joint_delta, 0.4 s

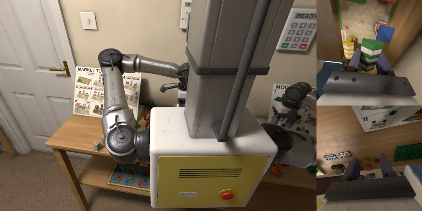R joints 100 103 -86 134 98 -101 42, 273 -468 148, 0 0 -100, -19 -98 0, 51. L joints 112 18 -91 122 -69 85 2, 334 1 204, 0 1 -100, 98 -19 0, 41. Torso joints 424. Base. Camera -351 141 676, 83 -3 -56, -2 -100 1

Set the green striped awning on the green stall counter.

R500500500500500501500500 L439380444413417451524492
